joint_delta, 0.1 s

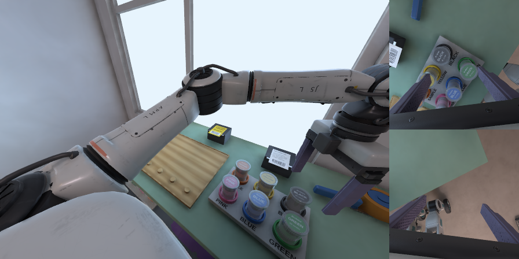R joints 152 78 -120 111 -67 114 -120, 330 -400 273, 0 0 -100, -42 -91 0, 128. L joints 107 9 -93 70 -74 95 16, 505 15 197, 0 0 -100, -71 -70 0, 110. Torso joints 310. Base. Camera 131 66 502, 58 63 -52, 73 -68 0

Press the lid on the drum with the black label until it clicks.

done
